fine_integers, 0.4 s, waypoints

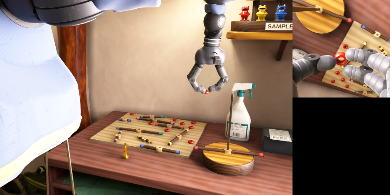R 683 -360 269, 8 8 -99, -44 90 4, 13, tips 0 -20 158, 15 15 160, -15 15 160. Base. Camera -331 -591 524, 87 42 -27, 43 -90 0
68279,-36009,26938,-6916,29654,958,1271,0,-2011,15834,1517,1538,16028,-1517,1481,16027,0,0,0

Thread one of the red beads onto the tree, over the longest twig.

66907,-41251,31429,-3473,30263,770,1055,0,-1953,15772,1517,1458,15994,-1517,1402,15993,4,3,6
